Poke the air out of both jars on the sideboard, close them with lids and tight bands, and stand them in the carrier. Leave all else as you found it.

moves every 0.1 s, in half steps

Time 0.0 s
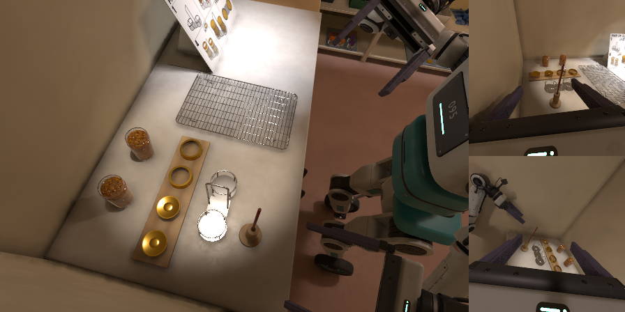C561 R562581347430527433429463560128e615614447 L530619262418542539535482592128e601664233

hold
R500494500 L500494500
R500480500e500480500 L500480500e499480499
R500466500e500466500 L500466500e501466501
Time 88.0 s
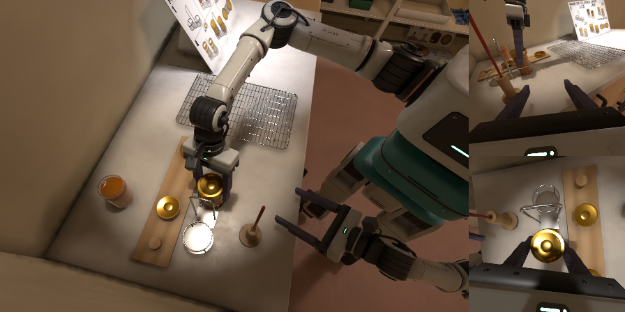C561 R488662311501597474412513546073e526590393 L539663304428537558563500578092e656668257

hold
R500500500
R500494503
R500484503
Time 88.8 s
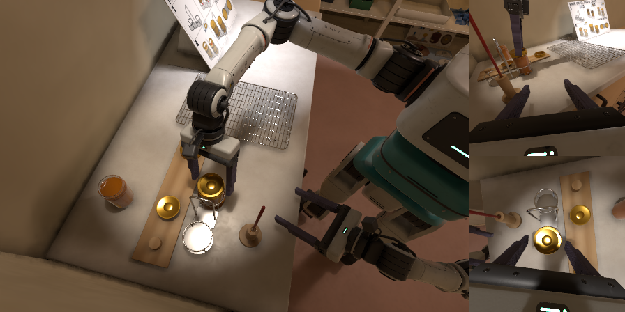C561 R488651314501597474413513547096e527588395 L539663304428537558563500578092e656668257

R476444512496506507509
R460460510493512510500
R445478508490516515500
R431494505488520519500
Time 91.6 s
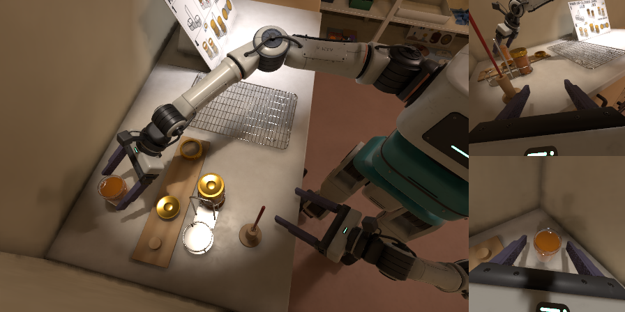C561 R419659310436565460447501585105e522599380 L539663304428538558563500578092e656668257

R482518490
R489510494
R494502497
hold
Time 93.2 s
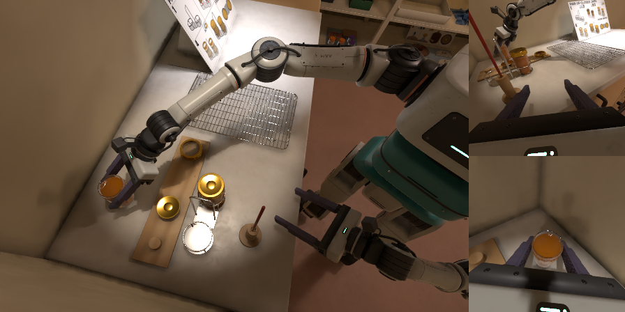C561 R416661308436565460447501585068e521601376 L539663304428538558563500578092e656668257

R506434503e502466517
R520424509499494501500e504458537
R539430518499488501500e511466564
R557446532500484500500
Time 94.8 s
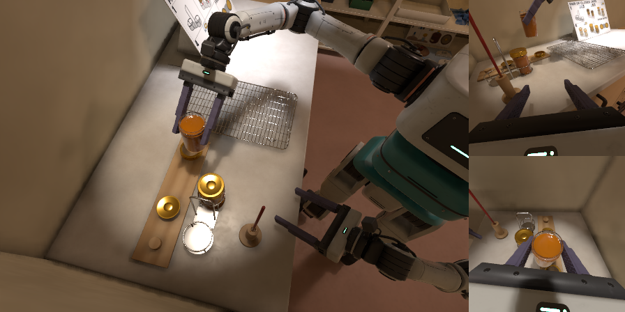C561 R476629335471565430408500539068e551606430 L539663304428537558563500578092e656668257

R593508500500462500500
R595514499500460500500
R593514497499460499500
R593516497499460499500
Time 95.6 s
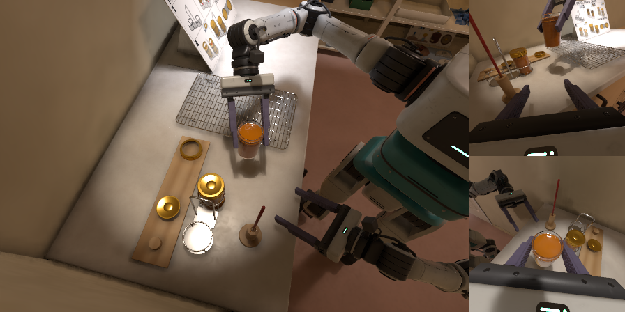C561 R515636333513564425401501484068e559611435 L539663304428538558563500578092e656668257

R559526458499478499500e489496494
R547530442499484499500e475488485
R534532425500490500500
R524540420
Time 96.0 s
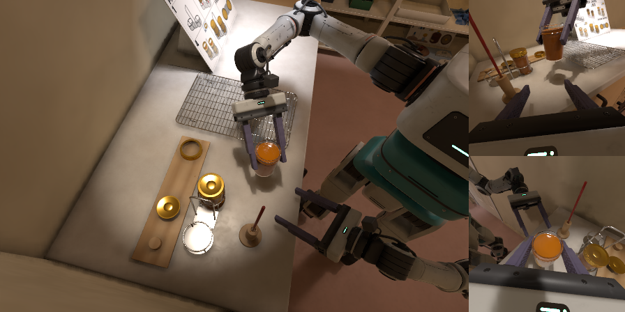C561 R526643321523564427404501471068e553608432 L539663304428538558563500578092e656668257

R515544425
R510548447499502501500
R505554470
R502550490
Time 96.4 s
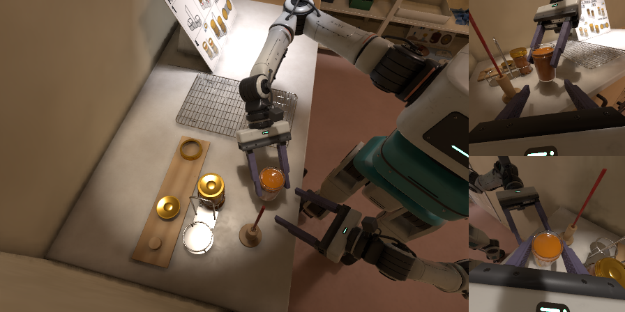C561 R529654309523564427404501471068e546604426 L539663304428538558563500578092e656668257

R499538499
R499524501
R499514501
R499506501
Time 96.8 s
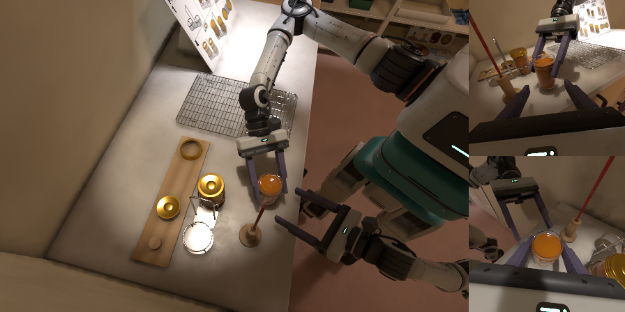C561 R529661309522564426404501472068e545603425 L539663304428538558563500578092e656668257

hold
hold
hold
R500500500
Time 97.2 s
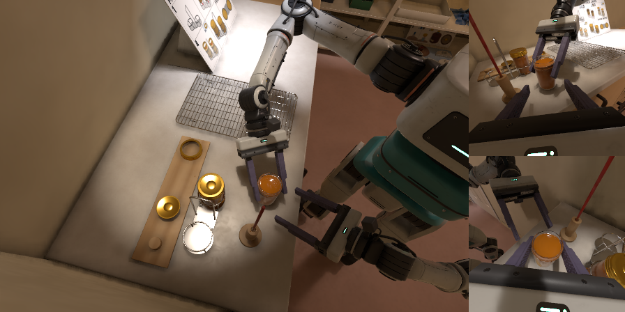C561 R528661309522564426404501472068e545603425 L539663304428537558563500578092e656668257

hold
R500502500
R500504500
hold
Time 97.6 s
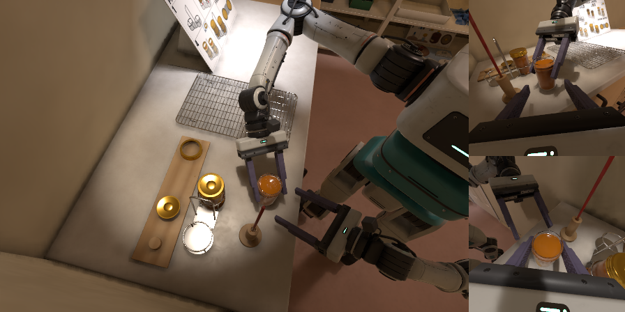C561 R528662309522564426404501472068e545603425 L539663304428537558563500578092e656668257

R501504501500500500532
hold
hold
hold
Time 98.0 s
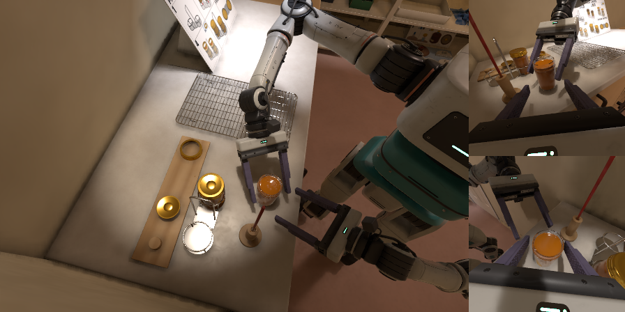C561 R529662309522564426404501472100e545603425 L539663304428537558563500578092e656668257

hold
hold
R500498500
R500488500
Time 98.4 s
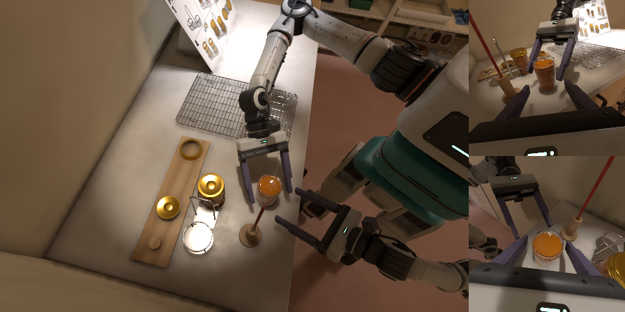C561 R529662309522564426404501472100e545603425 L539663304428537558563500578092e656668257

R499474499
R497454500
R494436503503502500500
R483432508506504500500
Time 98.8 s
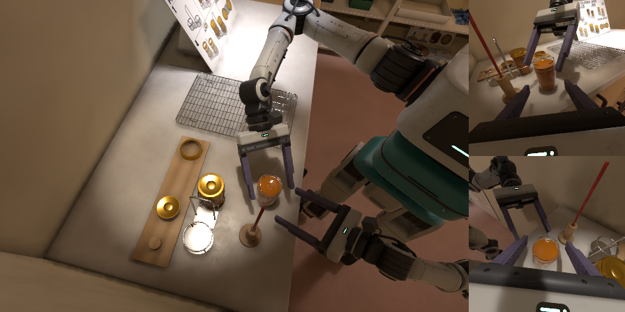C561 R528653309522565427404501472100e546603426 L539663304428537558563500578092e656668257

R467438512507506502500
R446450521510510502500 L494504505
R427462527513512502500 L484506512
R413476530517516503500 L471510525
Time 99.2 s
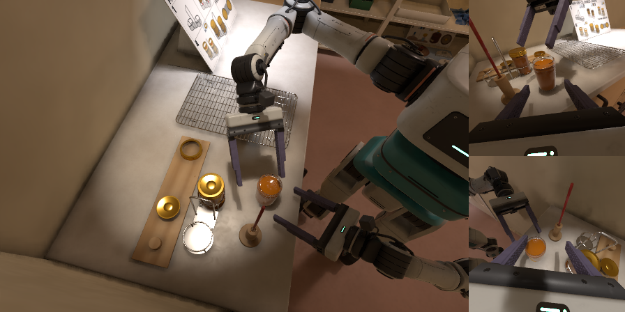C561 R517641313516570430402501479100e544602425 L538664306428537558563500578092e655668258

R403486531520518503500 L461514534
R399496529518518502500 L458516537
R397504525518518502500 L458516534
R396508521518520502500 L464514531
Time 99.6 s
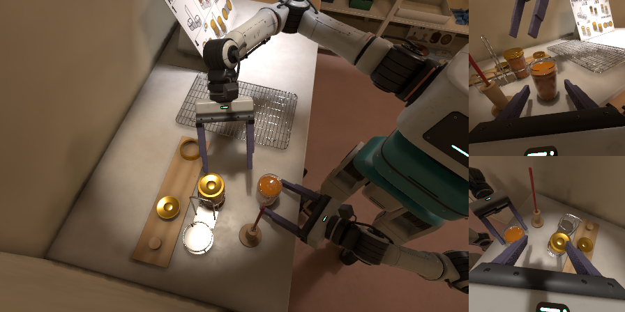C561 R495640319506579439400502493100e538597418 L529667313428537558563500578092e648666263

R395510519518520502500 L468510527
R395514516518518502500e465470442 L472508520
R396518512517516501490e465468434 L477508519500500500460
R398524505516514502500e464474424 L483506514500500500460
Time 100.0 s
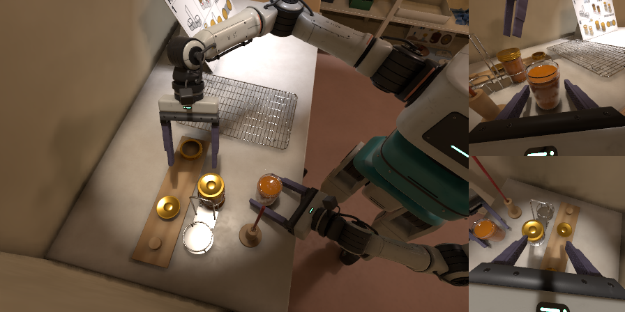C561 R472642323499586450400502506100e530591405 L522669318428537558563500578092e642664267

R405532496513512502500 L490502507500500500460
R424538478513510502500 L496502504
R449540460511510500500 L499500501500500500460
R476538443510508502500 L501500501500500500490
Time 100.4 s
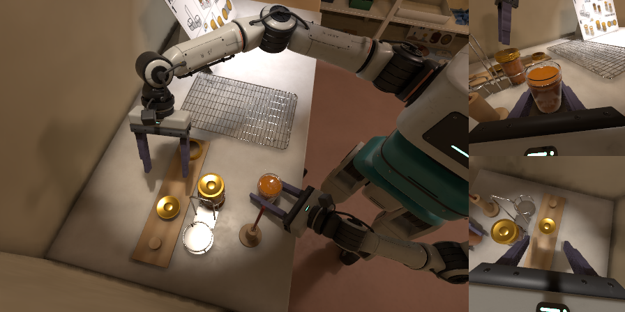C561 R457650319496591458401503514090e524589385 L521670319428537558563500578061e641663268

R499536435510506502500 L500500500500500500490
R509526445507506502500 L500500500500500500490
R507516463504504502500
R503508483
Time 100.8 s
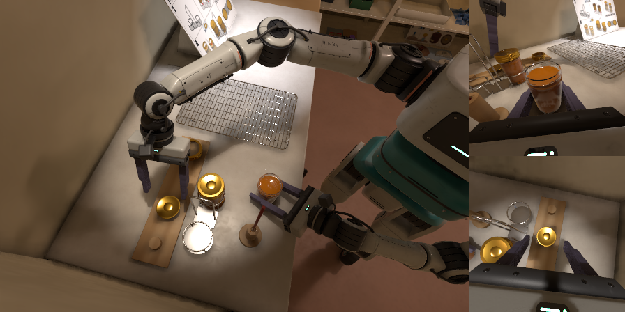C561 R457655307494593463402501518090e522590376 L521670319428537558563500578061e641663268

hold
hold
hold
hold
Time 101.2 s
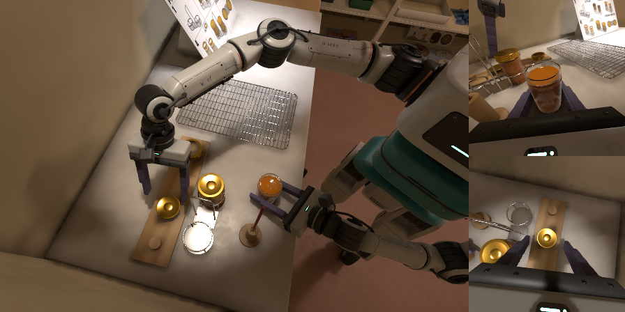C561 R457656307494593463402501518090e522590376 L521670319428537558563500578061e641663268

hold
L501502499
hold
hold
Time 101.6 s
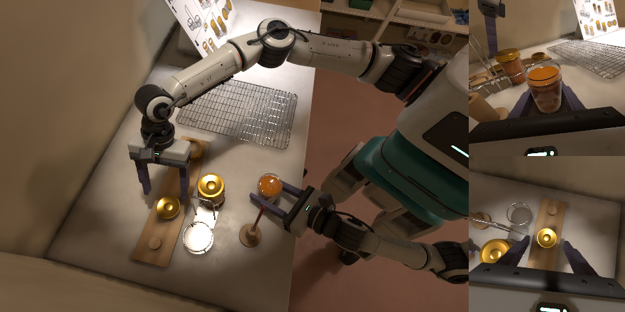C561 R457656307494593463402501518090e522590376 L521670319428537558563500578061e641663268

R500508497500500500496
R499518496
R497534491
R498544489
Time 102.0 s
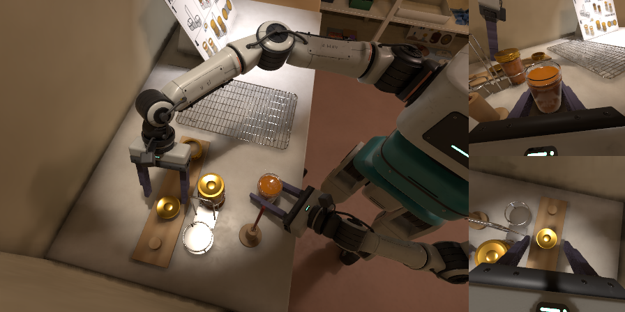C561 R457660306494593463402501518086e522592374 L521670319428537558563500578061e641663268

R498544486
R496538487
R498530489
R499524493
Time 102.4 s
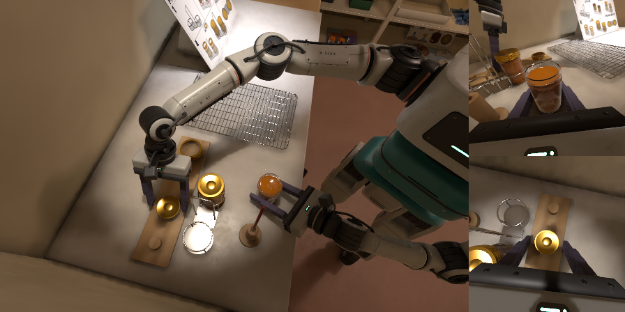C561 R456668303494593463402501518086e521596371 L521670319428537558563500578061e641663268

R499514496
R499508496
hold
hold
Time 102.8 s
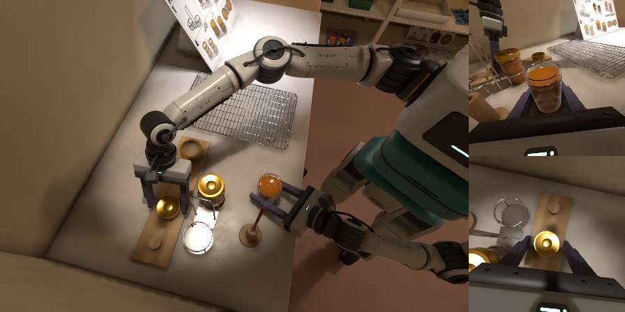C561 R456670302494593463402501518086e521597370 L521670319428537558563500578061e641663268

R500500500500500500460
R500500500500500500460
R500500500500500500460
hold
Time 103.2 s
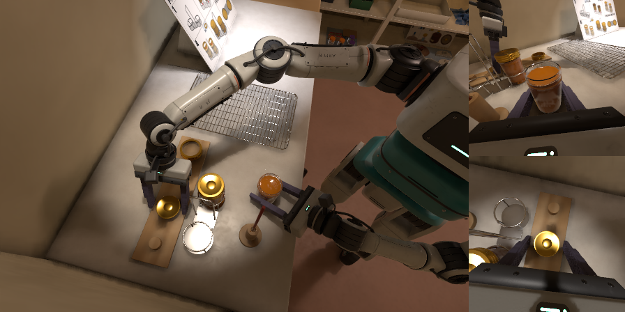C561 R456670302494593463402501518080e521597370 L521670319428537558563500578061e641663268

R500500500500500500460
R500500500500500500490
R500498500500500500490
R500486500500500500490
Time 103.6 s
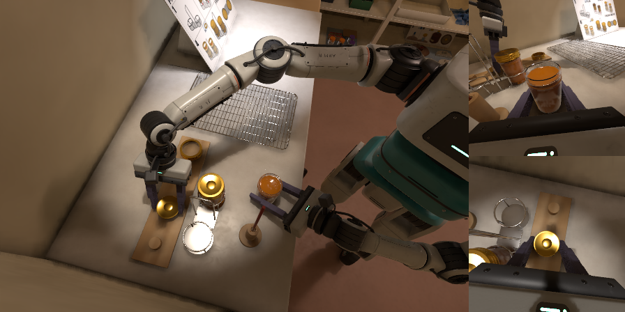C561 R456670302494593463402501518065e521597370 L521670319428537558563500578061e641663268

R500470503
R501448507
R504434516e504466519
R510442540500496500500e504464540
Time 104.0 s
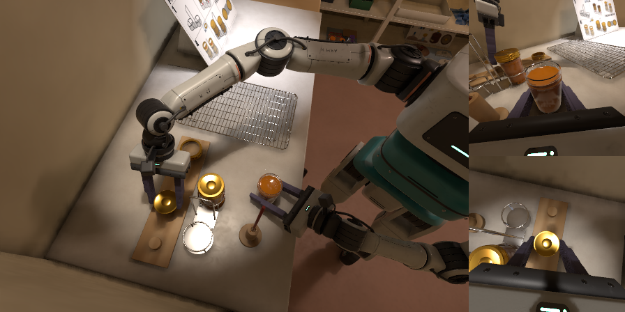C561 R457660304494593463402501518065e522592372 L521670319428537558563500578061e641664268

R515460566500492500500e509478565
R524476584500488500500
R534484589501486499500
R550488582500486497500
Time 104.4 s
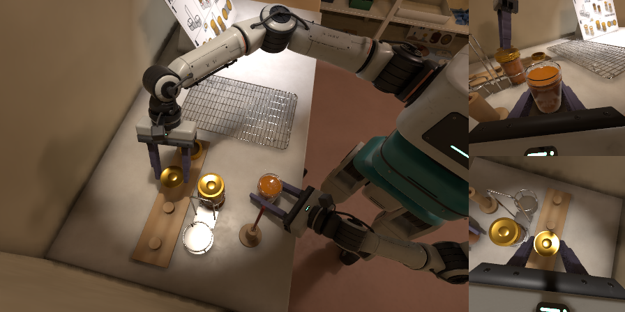C561 R462653321496593463401500510065e525589390 L521670319428537558563500578061e641664267

R561488571500484497500
R577486559501482499500
R589484548501480499500
R598484540501478499500
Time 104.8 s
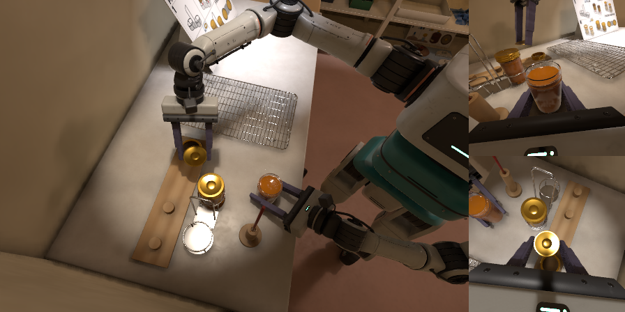C561 R478650334501593463400500497065e533593409 L521670319428537558563500578061e641664267

R602484536500478497500
R601484523500478497500
R599484509500480497500
R597486489502482496500
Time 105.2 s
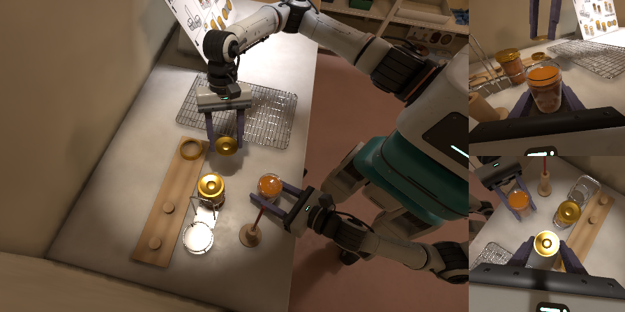C561 R499647339506593463402499482065e541600421 L521670319428537558563500578061e641664267

R593488470502484496500
R588490456501486499500
R578492449500488500500
R557494458500492497500
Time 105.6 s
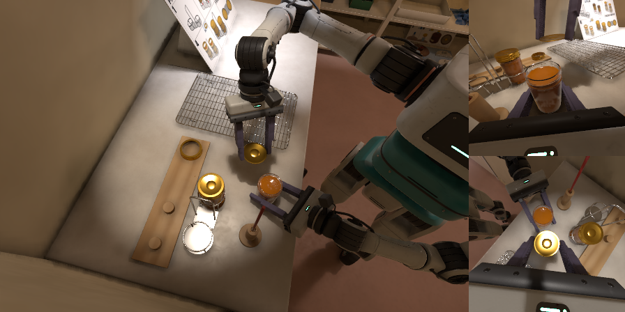C561 R518645331510593465404500472065e541599422 L521670319428537558563500578061e641664268

R535496473
R517498486499498499500
R506500495
R501500499
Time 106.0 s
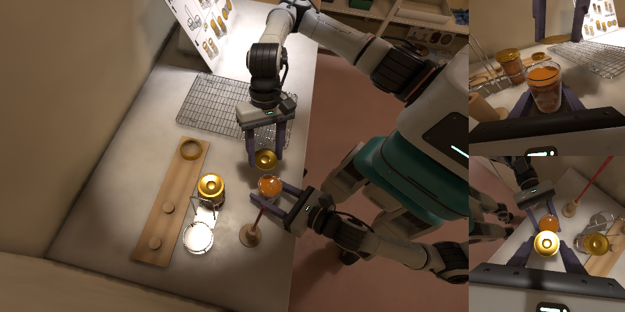C561 R523644328512593465405501470065e540598420 L521670319428537558563500578061e641664268

hold
hold
R503502492
R506504480
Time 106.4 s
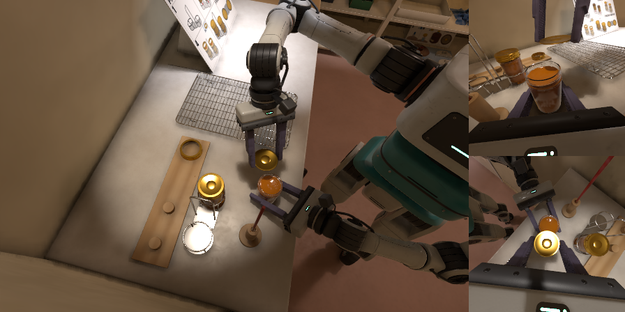C561 R523644327512593465405501470065e540598420 L521670319428537558563500578061e641664268

R511510465
R513514452e480478470
R514516448e477474467
R513518452e480476467
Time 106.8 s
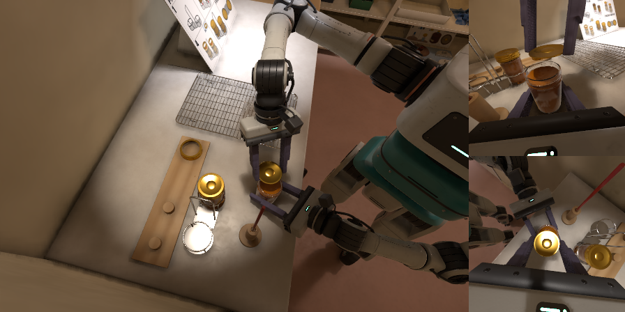C561 R526647318512593465405501470065e535594414 L521670319428537558563500578061e641663268

R509526469e487490477
R503526483
R502522496
R500514500500500500521
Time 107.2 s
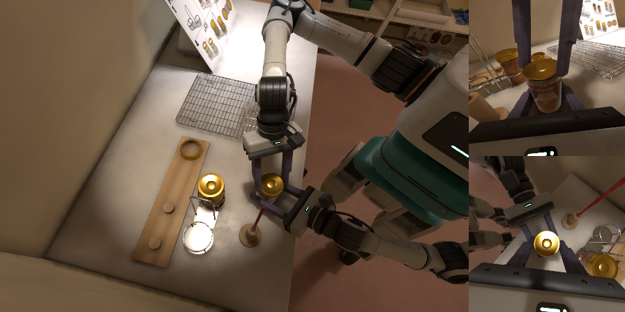C561 R527652313512593465405501470065e533593411 L521670319428537558563500578061e641664268

hold
hold
hold
hold
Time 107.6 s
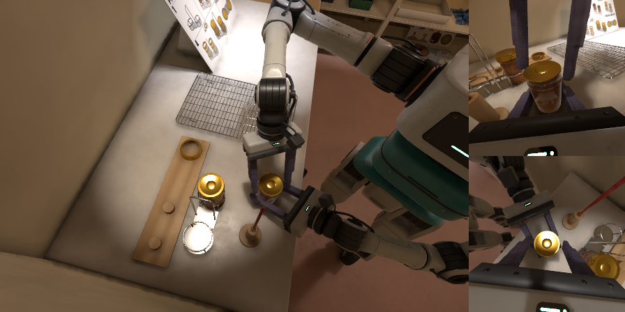C561 R527653313512593465405501470086e533593411 L521670319428537558563500578061e641664268

hold
R500498500
R500488500
R499476499500500500504
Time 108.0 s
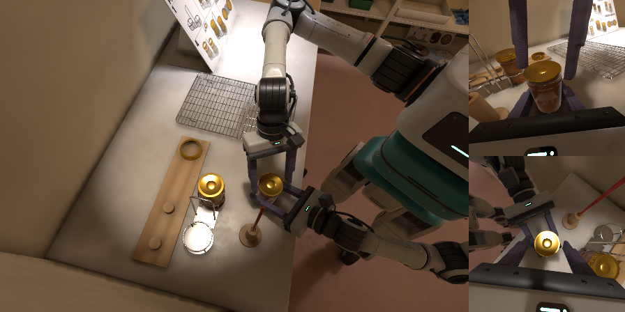C561 R528652313512593465405501470086e533593411 L521670319428537558563500578061e641664268

R493462504500504500500
R483458511503508500500
R465474522507518499500
R449496531510528496500
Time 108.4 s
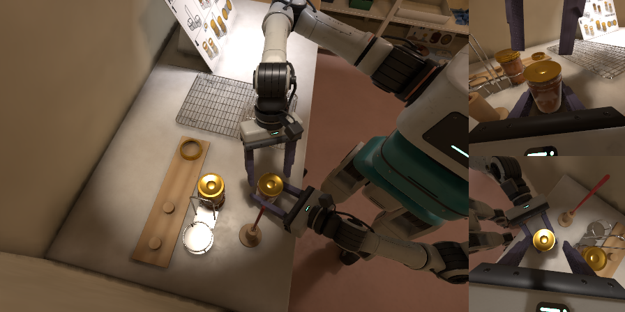C561 R523644316510594466403502477086e534592411 L521670319428537558563500578061e641664268

R438510539511532498500
R435516542511534498500
R435516542511536498500
R435516542514536498500
